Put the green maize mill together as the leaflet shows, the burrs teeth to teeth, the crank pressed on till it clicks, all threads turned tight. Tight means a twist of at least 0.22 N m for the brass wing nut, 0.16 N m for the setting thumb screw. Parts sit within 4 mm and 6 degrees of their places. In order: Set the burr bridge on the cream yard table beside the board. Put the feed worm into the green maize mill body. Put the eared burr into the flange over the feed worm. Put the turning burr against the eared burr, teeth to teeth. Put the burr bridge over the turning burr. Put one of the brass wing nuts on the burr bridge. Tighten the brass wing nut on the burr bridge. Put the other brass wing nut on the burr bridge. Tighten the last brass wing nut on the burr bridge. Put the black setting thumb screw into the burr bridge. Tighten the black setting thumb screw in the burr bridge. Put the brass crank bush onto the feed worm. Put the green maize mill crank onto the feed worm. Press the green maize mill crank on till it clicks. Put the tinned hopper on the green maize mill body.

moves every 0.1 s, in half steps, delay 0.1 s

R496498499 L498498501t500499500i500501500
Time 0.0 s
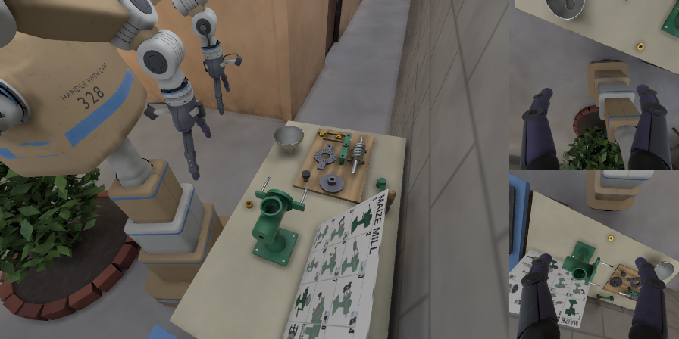C546 R453594359500600500506500600126t500426646i500574647e421500320 L458604438500600500494500400126t500575646i500426647e438515485

R490492477 L498498499500490500500t500488500i500512500e499496496
R476480440 L496498499500474500500t500488500i500512500e498490493
R465472412 L496496499500462500500t500490500i500511500
R462472401 L496496499500458500500t500493500i500511500
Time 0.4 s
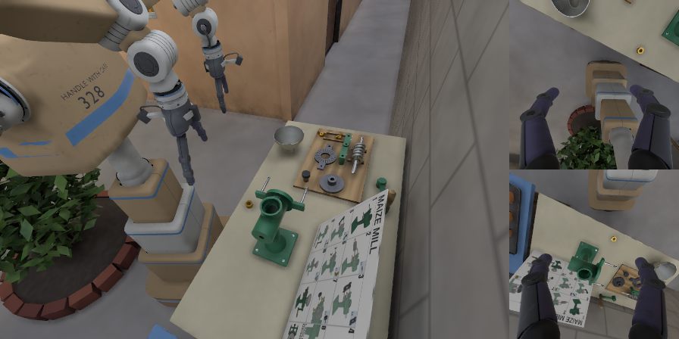C546 R451593354500600500506500600126t500426646i500574647e419499315 L459604438500600500502500400112t500564646i500436647e438514484

R463474404e453504418 L496496499500460500500t500494500i500511500
R463472406e450508421 L498498499500460500500t500495500i500511500
R464472408 L498498501500460500500t500494500i500511500e500496494
R464470408 L498498501501458498500t500493500i500511500e496488493
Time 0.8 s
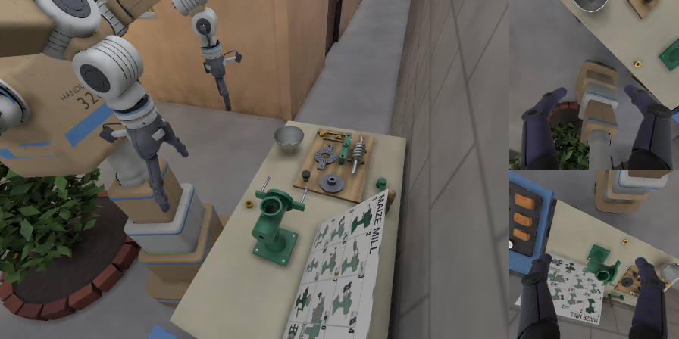C546 R443587332501600501506499600126t500426646i500574647e408498296 L458603438500600500534500406089t500555647i500450647e438515485

R471478430 L497498503501470498500t500492500i500511500
R484488467 L498498501500486500500t500492500i500512500
R495496495 Lt500492500i500512500
Lt500492500i500512500
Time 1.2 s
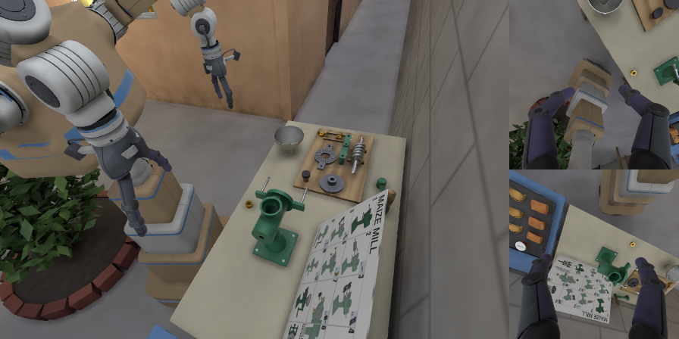C546 R439584320500600501506499600126t500426646i500574647e398499286 L458603438500600500550500413065t500545647i500464647e438513484

Lt500493500i500506500
Lt500489500i500506500
R496496501 L493496502t500488500i500504500
R493494502 L493494502t500488500
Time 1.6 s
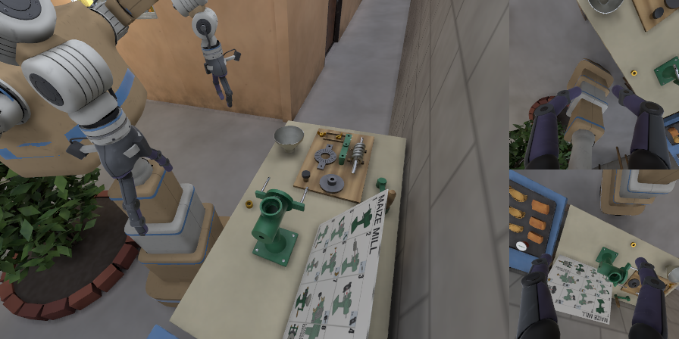C546 R439584320500600500506500600126t500426646i500574647e398499287 L459604438500600500550500413044t500534647i500473647e438513484

R495492503 Lt500492498i500514496
L495496503t500497500i500501500
R498496501 Lt500499500
hold
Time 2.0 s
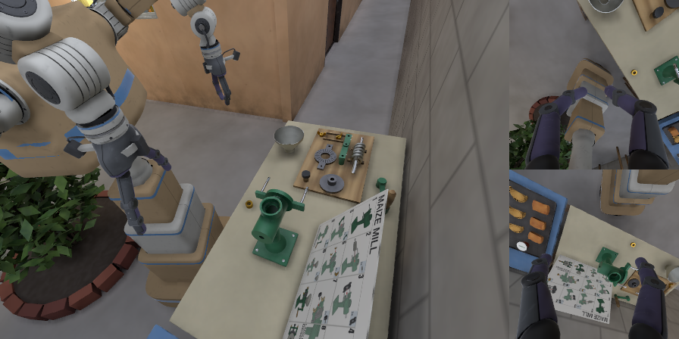C546 R439583320500600500506500600126t500426646i500574647e398498287 L458603438500600500550500413028t500525646i500480646e438513484

hold
Li500499500 B503502496
B508507488
B515513478
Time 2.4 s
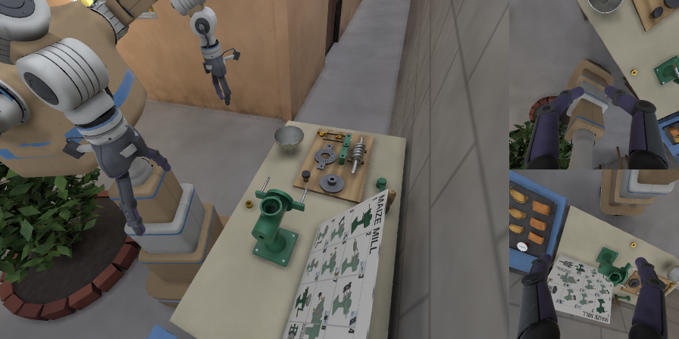C546 R438583320500600500507500600126t500426646i500574647e397498287 L459603438500600500549500413031t500524646i500476647e438513484

B522519468
B529524459
B534527451
B540531444
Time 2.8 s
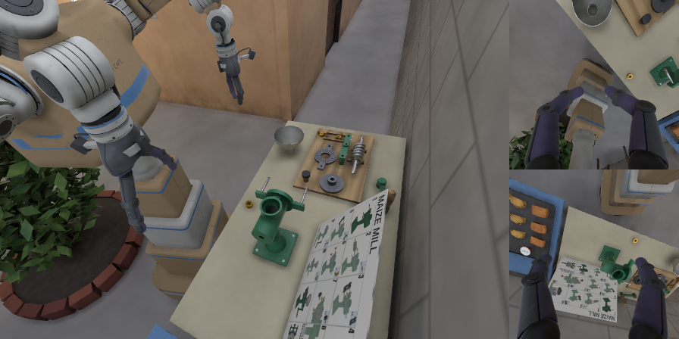C546 R441583321500600500516500599126t500426646i500574647e397498291 L472603436500600500540500409032t500524646i500476647e454513484

B544534439
B545535437
B547537434
B547537434
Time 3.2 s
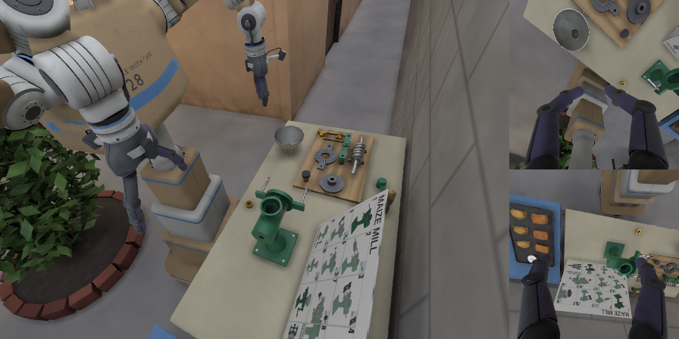C546 R444583320500600500533500594126t500426646i500574647e395498298 L494603428500600500524500403032t500524646i500476647e484513479

B545535437
B543533440
B538530446
B533527453
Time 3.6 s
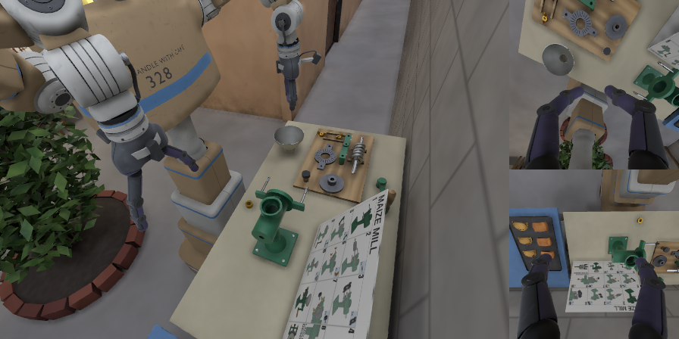C546 R447583320500600500548500588126t500426646i500574647e395498306 L514603418500600500508500400032t500524646i500476647e515513469

B526522462
B520517471
B513511481
hold
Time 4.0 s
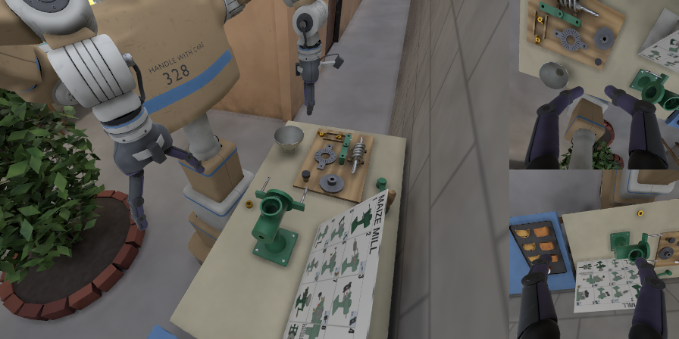C546 R449583319500600500558500582126t500426646i500574647e395498312 L527603409500600500496500400032t500524646i500476647e533513459

hold
hold
hold
hold
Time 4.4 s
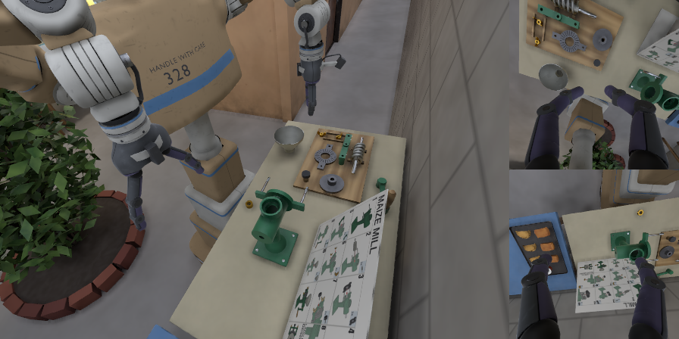C546 R448583319500600500558500581126t500426646i500574647e395498312 L527603408500600500495500400032t500524646i500476647e535513458

hold
hold
hold
hold
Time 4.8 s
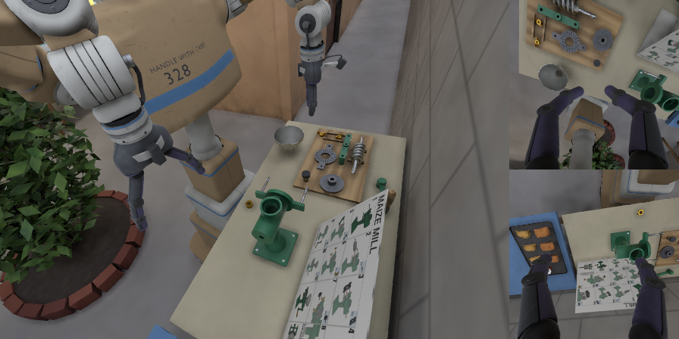C546 R449583319500600500558500581126t500426646i500574647e396498312 L528603408500600500496500400032t500524646i500476647e535513458

R499500504e507510496 L499502504
R499512504e508536486 L499512502e505526497
R499526502e510562478 L499526502e509548498
R499540502e510578476 L499540502e511564499
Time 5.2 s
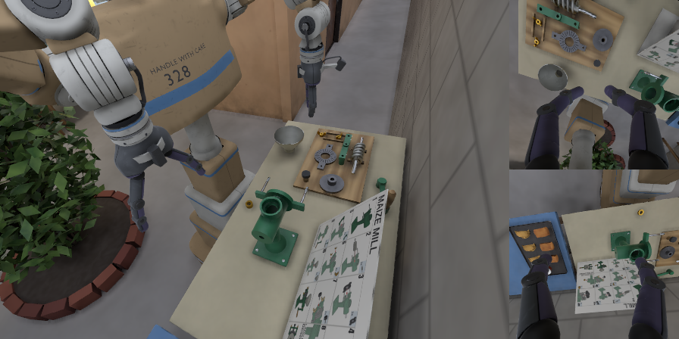C546 R448585319500600500558500581126t500426646i500574647e396501311 L527605408500600500496500400032t500524646i500476647e535515458

R499552502e512584476 L499552504e509570496
R499548504e510568486 L499548504e507562498
R497542505e508554494 L499542504e505558497
R498536506e506544500 L497538503e505554497
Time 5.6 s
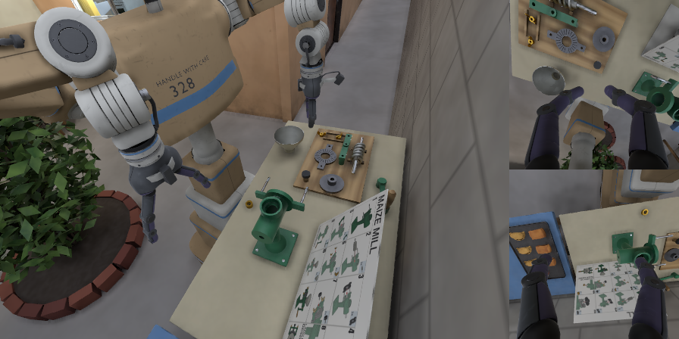C546 R449594318500600500558500581126t500426646i500574647e397517307 L528614408500600500496500400032t500524646i500476647e537528458

R499538504e506542500 L499538504e503552497
R499540502e506542500 L499540502e503552497
R499538502e506540502 L499538502e503552497
R499540504e504544499 L499542504e505556497
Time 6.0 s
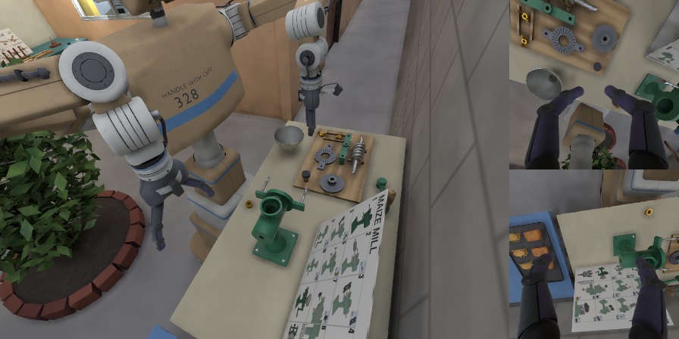C546 R448602319500600500558500581126t500426646i500574647e397525306 L528622408500600500495500400032t500524646i500476647e538538458

R499538504e504542499 L499540504e505556497
R499534504e504540499 L499536504e503552497
R499530504e504538501 L497532503e503550497
R499522504e503530503 L499522504e501538498
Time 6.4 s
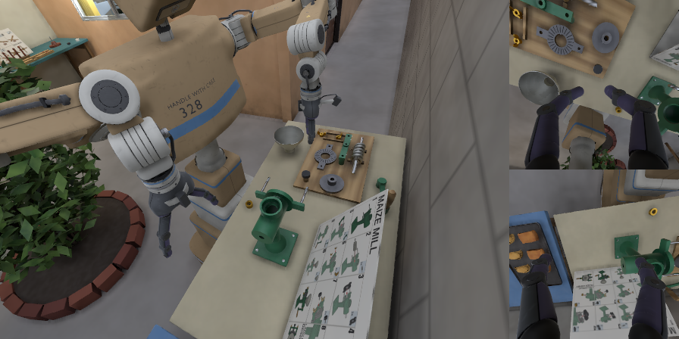C546 R449611319500600500558500581126t500426646i500574647e397534306 L528631408500600500496500400032t500524646i500476647e539549458

Re503514503
L499498502
hold
hold
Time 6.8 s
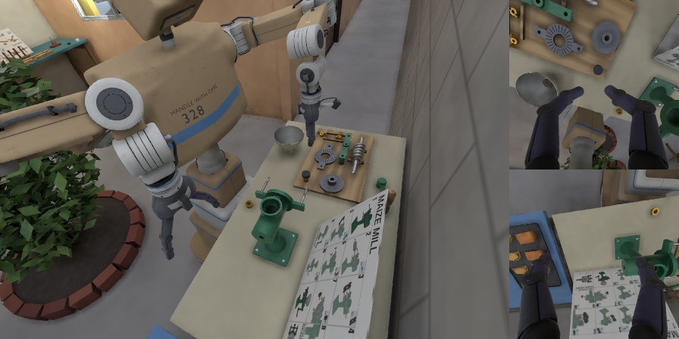C546 R449614319500600500558500581126t500426646i500574647e397537307 L528634408500600500496500400032t500524646i500476647e540554458

hold
L524496521500484500500e505492520
L550494540500468500500e508476541
R499496504 L566496550500460500500e507468551
L564498550500460500500e504472547
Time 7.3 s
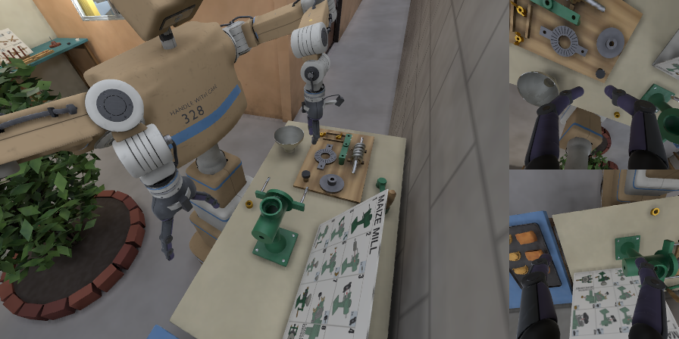C546 R448614319500600500558500581126t500426646i500574647e397538307 L531634410500600500503500400032t500524646i500476647e540552462

L562502547500460500500e505484543
L562504547500460500500e508498539
L562510547500460500500e511510538
L562514547501460498500
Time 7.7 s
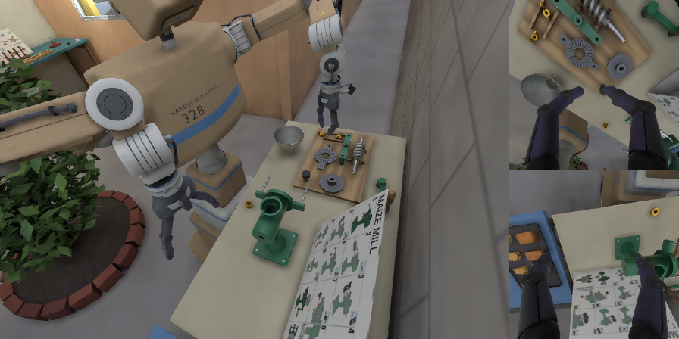C546 R449614319500600500558500581126t500426646i500574647e397538307 L545634421499600500534500406032t500524646i500476647e542548472

L561520545501460498500
L557526544501460498500
L553534541500460500500
L550542538501460498500
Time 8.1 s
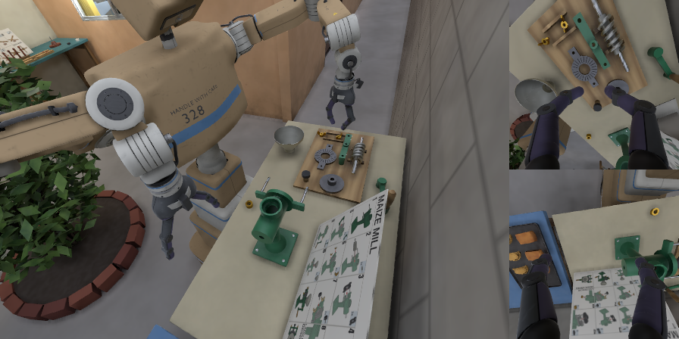C546 R449614319500600500558500581126t500426646i500574647e397538307 L557638429499600500556501417032t500524646i500476647e544552478

L543550534501462498500
L534558527499462498500
L526564521499462498500
L517564515500464500500
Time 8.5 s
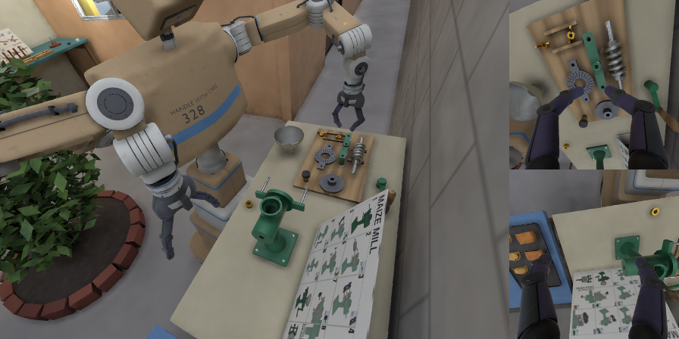C546 R449614319500600500558500581126t500426646i500574647e397538307 L567649436500600500579501438032t500524646i500476647e546559481

L508550508500472500500
L501532502499482498500
L498520501
L496516501
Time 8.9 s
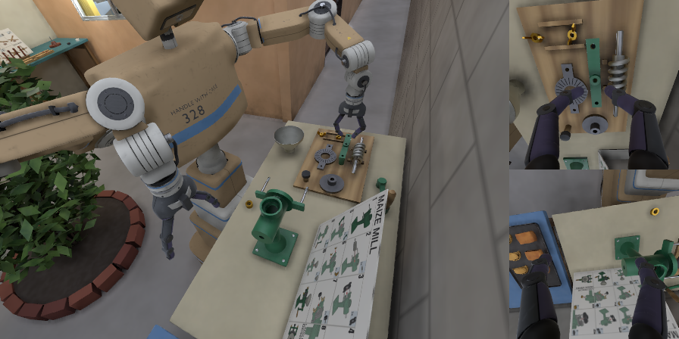C546 R449614319500600500558500581126t500426646i500574647e397538307 L570660438500600500590500456032t500524646i500476647e547566481

L498510501500500500500
hold
L498500501
L498498501
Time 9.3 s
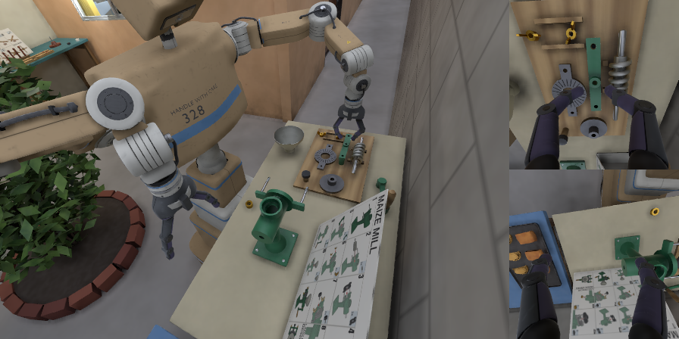C546 R449614319500600500558500581126t500426646i500574647e397538307 L570662438500600500590500457032t500524646i500476647e547568481

hold
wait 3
L498498499
hold
hold
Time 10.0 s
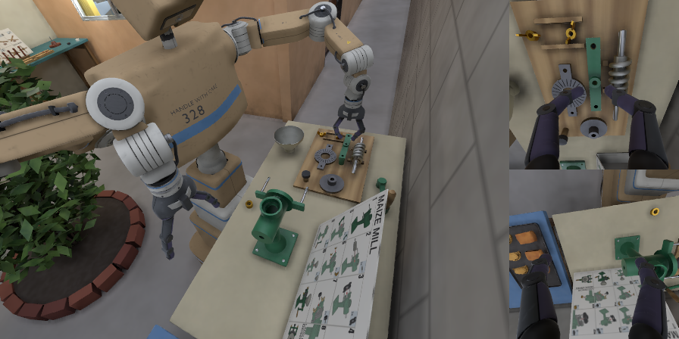C546 R449614319500600500558500581126t500426646i500574647e397538307 L570663438500600500590500457032t500524646i500476647e547568480

hold
L500528500
L500556500
L500556500
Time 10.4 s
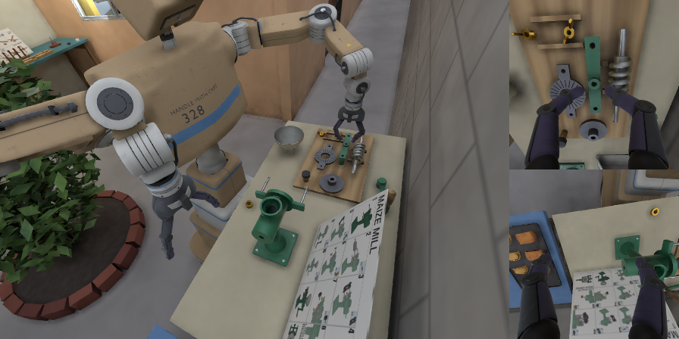C546 R449614319500600500558500581126t500426646i500574647e397538307 L570665438500600500590500457032t500524646i500476647e547569480

L500536500
L498516501
hold
L498498501
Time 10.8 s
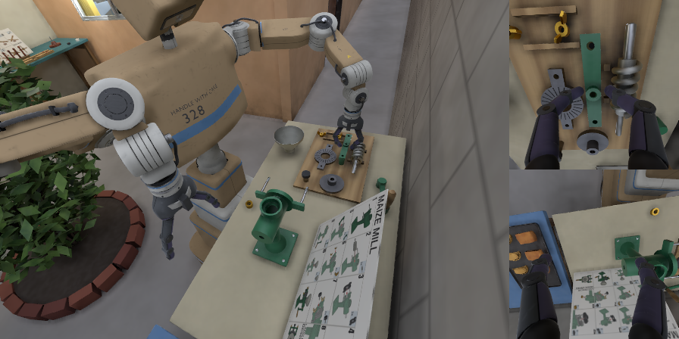C546 R449614319500600500558500581126t500426646i500574647e397538307 L570674437500600500590500457032t500524646i500476647e547575477

hold
Lt500495500i500506500
hold
Lt500495500i500506500
Lt500495500i500501500
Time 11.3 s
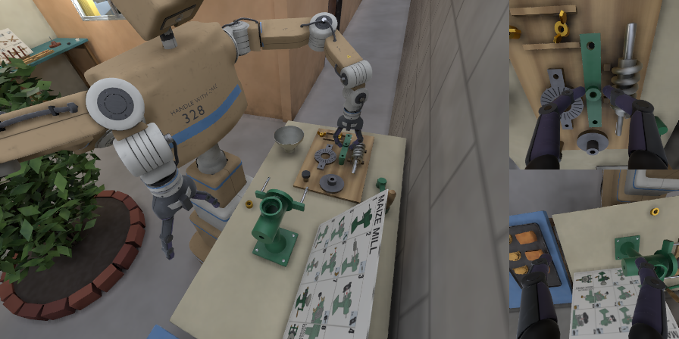C546 R449614319500600500558500581126t500426646i500574647e397538307 L571674437500600500590500457024t500521646i500480647e547575477

Lt500495500
Lt500495498i500510497
Lt500487494i500525490
Lt500478489i500536481
Lt500476487i500538478
Lt500475488
Li500537479
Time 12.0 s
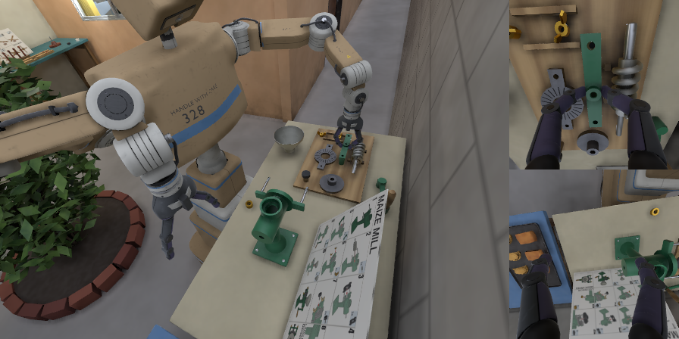C546 R449614319500600500558500581126t500426646i500574647e397538307 L570674437500600500590500457018t500517646i500483647e547575477

Lt500476488
hold
L498490501
L498466501
L492438498
L466422489e497450510
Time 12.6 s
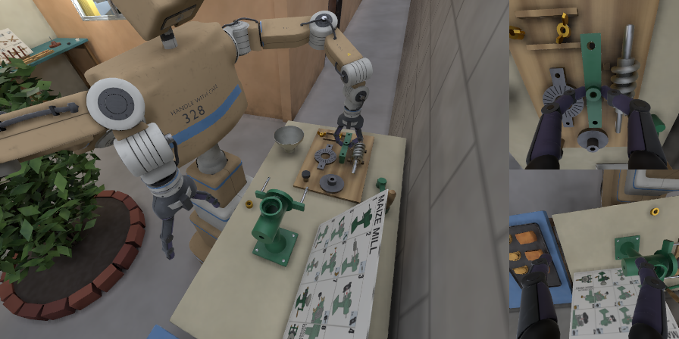C546 R449614319500600500558500581126t500426646i500574647e397538307 L571670437500600500590500457017t500516645i500483647e547574478

L436424477
L411440469
L399462466
L396478465
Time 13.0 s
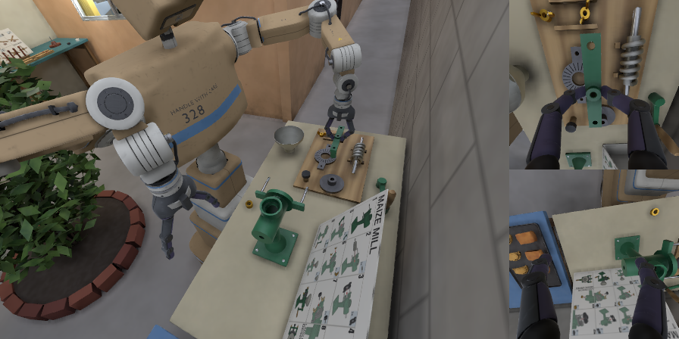C546 R449614319500600500558500581126t500426646i500574647e397537307 L557657432501600500590499457017t500516645i500483647e547565480

L394488462e495488457
L394496462e490482444
L394502462e486490434
L392508462
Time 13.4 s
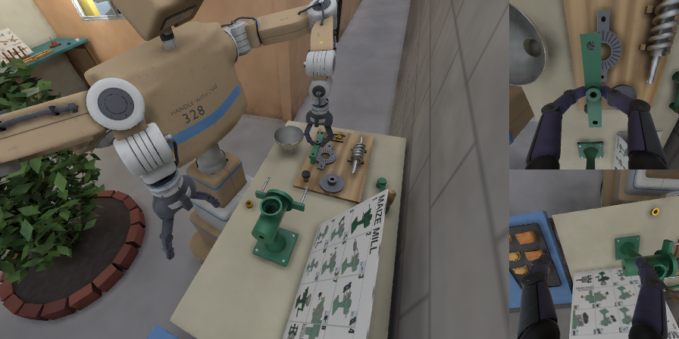C546 R449614319500600500558500581126t500426646i500574647e397538307 L536656425501600500590499457017t500516645i500483647e546562473

L392512462
L397522465
L399532466
L418542473
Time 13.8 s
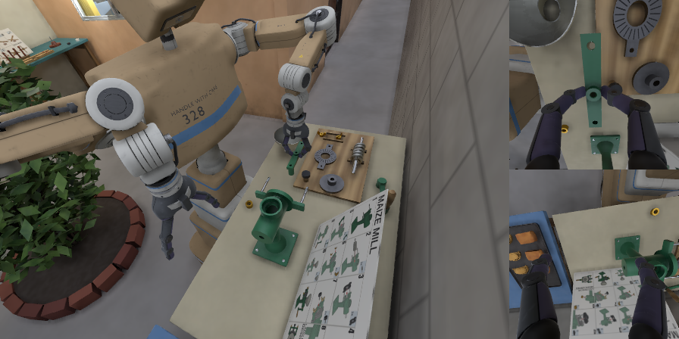C546 R449614319500600500558500581126t500426646i500574647e397538307 L517660418501600500590500457017t500516645i500483647e541565458

L435546479
L463538490
L482528497
L496520501
